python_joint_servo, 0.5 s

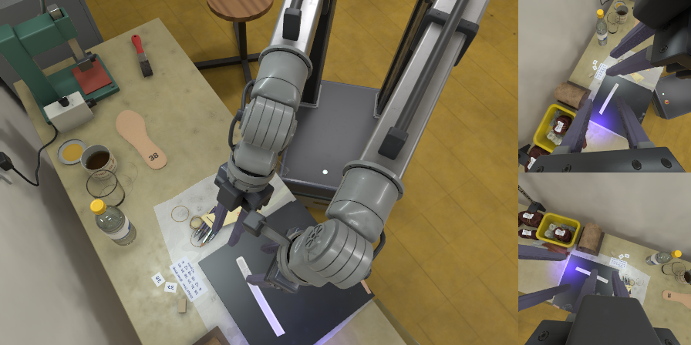R joints 3 144 130 -12 -68 30, 812 -258 401, 37 -22 -90, -51 -86 0, 27. L joints -18 229 238 24 -88 94, 854 -190 399, -10 -40 -91, -97 23 0, 45. Torso joints 878. Camera 1017 -154 1077, -43 -10 -90, -20 98 -1
right.servo_j([0.052, 0.144, 0.130, -0.218, -1.181, 0.525])
right.gripper.move(0.027)
left.servo_j([-0.310, 0.229, 0.238, 0.418, -1.540, 1.642])
left.gripper.move(0.045)
torso.move(0.878)

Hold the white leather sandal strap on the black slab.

right.servo_j([0.053, 0.144, 0.130, -0.217, -1.182, 0.523])
torso.move(0.860)
